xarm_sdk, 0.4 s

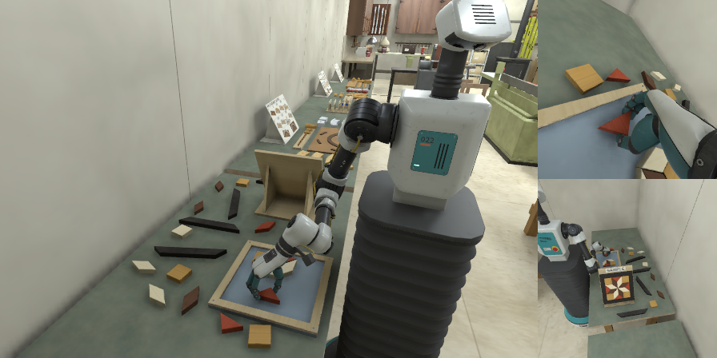R 264 -367 35, 0 -1 -100, 64 -77 1, 38, tips 15 21 124, 25 75 126, 5 71 125, -10 42 58, -22 42 52. Base. Camera 917 -92 745, -83 -35 -43, -39 92 1
arm.set_servo_cartesian([263.9, -367.3, 34.8, 179.5, 0.2, 40.0])
arm.set_gripper_position(333)
arm.move_thumb(14.9, 20.6, 124.1)
arm.move_index(24.9, 75.3, 125.5)
arm.move_middle(5.4, 71.2, 124.5)
arm.move_ring(-10.5, 42.4, 57.6)
arm.move_little(-21.6, 41.5, 52.3)
base.move(0.0, 0.0, 0.0)

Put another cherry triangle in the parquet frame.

arm.set_servo_cartesian([264.2, -366.8, 30.7, 179.5, 0.1, 40.0])
arm.set_gripper_position(202)
arm.move_thumb(15.3, 25.5, 123.0)
arm.move_index(22.9, 68.3, 124.5)
arm.move_middle(6.4, 71.3, 125.4)
arm.move_ring(-10.7, 42.6, 57.3)
arm.move_little(-21.2, 41.5, 52.2)
